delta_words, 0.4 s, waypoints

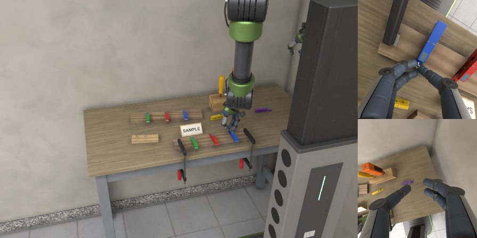R 572 677 1676, -8 87 49, 100 6 6, 25, tips 0 -22 145, 12 20 146, -12 21 146. L 243 996 1489, 3 100 1, -81 3 -59, 0, tips 0 9 145, 12 -9 147, -12 -5 145. Base. Camera 1038, 0 53 85, 100 1 0

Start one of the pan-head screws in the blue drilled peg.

R right 0 open 1t500500500i500499500m500500500 L left 3 down 1 near 1t500496498i500506498m500500500 B500500500
